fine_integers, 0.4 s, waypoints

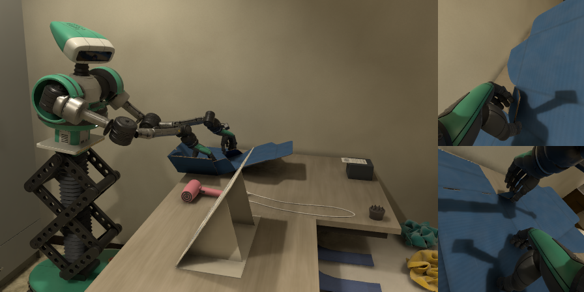R 552 175 817, 1 1 -100, 81 58 1, 76, tips 14 1 124, 21 92 125, 4 92 125, -12 93 121, -28 94 107. L 651 346 861, 8 8 -99, -58 -81 -11, 42, tips 16 -19 125, 21 -77 125, 4 -74 126, -12 -75 122, -28 -77 110. Base. Camera 985 -1706 1462, -18 95 -27, 98 19 3
55240,17456,81677,14324,27903,172,7563,1439,143,12420,2062,9210,12535,361,9200,12510,-1225,9338,12143,-2779,9370,10731,65116,34581,86141,-28913,9308,-771,4183,1566,-1893,12462,2069,-7722,12542,394,-7431,12577,-1242,-7488,12178,-2772,-7679,10953,0,0,0

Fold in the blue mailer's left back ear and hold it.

55178,17300,79924,14355,27985,16,7930,1832,325,12505,2059,9213,12533,406,10189,12618,-1228,9348,12143,-2779,9373,10729,66456,32914,82807,-29353,11113,-235,3706,1455,-1943,12464,2166,-6841,12442,396,-7426,12580,-1239,-7501,12174,-2763,-7684,10950,-1,-10,1
